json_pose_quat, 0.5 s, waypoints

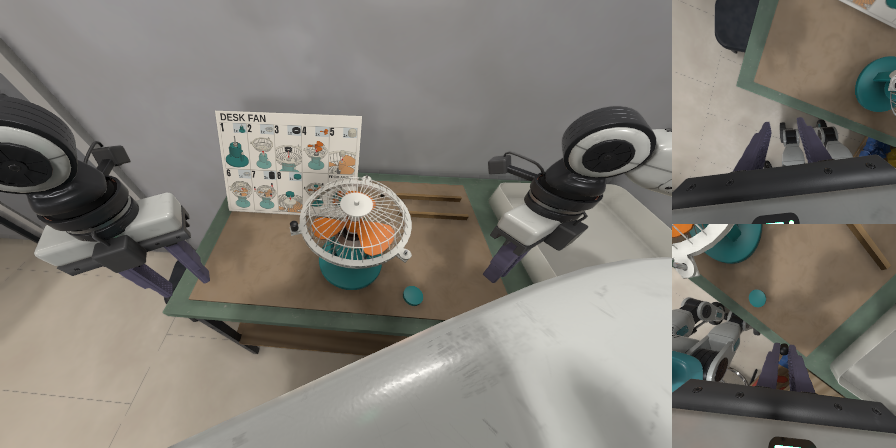R 215 -388 187, -12 -2 -99, 11 -99 0, 15. L 387 156 220, 0 0 -100, 7 -100 0, 49. Base. Head -21 51. Camera 141 -27 581, 58 -22 -78, -36 -93 0
{"right": {"position": [0.215, -0.388, 0.187], "rotation": [0.004, 0.997, 0.054, -0.059], "gripper": 0.015}, "left": {"position": [0.387, 0.156, 0.220], "rotation": [0.001, -0.999, -0.036, -0.001], "gripper": 0.049}, "base": [0.000, 0.000, 0.000], "head": [-0.367, 0.895]}

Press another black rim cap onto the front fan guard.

{"right": {"position": [0.278, -0.286, 0.252], "rotation": [0.002, 0.997, 0.050, -0.062], "gripper": 0.000}, "left": {"position": [0.387, 0.156, 0.221], "rotation": [-0.006, -0.999, -0.036, 0.000]}, "base": [-0.001, 0.000, 0.000]}
